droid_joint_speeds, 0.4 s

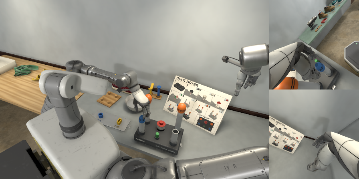R joints 94 68 -64 76 -99 80 -145, 721 -292 519, 0 0 -100, 100 -8 0, 69, tips 12 8 134, 26 93 135, 7 94 135, -11 43 71. L joints 61 65 -60 129 95 -56 -20, 501 118 247, 1 0 -100, 4 100 0, 54, tips 13 -15 134, 26 -86 136, 7 -86 135, -11 -44 71. Torso joints 760. Base. Camera -64 -377 993, 58 55 -60, 69 -73 -1

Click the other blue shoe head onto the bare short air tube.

[0.00, 0.00, 0.00, 0.00, 0.00, 0.00, 0.00, 0.33, 0.000, 0.000, 0.000, 0.000, 0.000, 0.000, 0.000, 0.000, 0.000, 0.000, 0.000, 0.000, -0.14, 0.40, 0.18, 0.13, 0.37, -0.02, -0.38, 0.48, 0.000, 0.000, 0.000, 0.000, 0.000, 0.000, 0.000, 0.000, 0.000, 0.000, 0.000, 0.000, 0.000, 0.000, 0.000, 0.000]
